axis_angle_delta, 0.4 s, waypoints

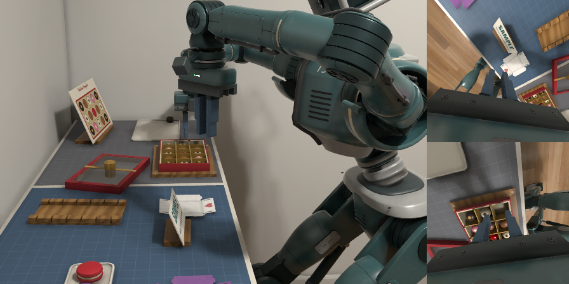R 344 -306 59, 0 -2 -100, -99 14 0, 32. L 410 163 205, -1 1 -100, 54 -84 -1, 16. Base. Camera 612 1070 467, -22 -93 -30, -97 23 2

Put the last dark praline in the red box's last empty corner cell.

right position: 0.8 -15.3 0.1; rotation: -0.96 0.26 0.00 3.2
left position: 0.0 0.0 0.0
base: 0.0 0.0 0.0
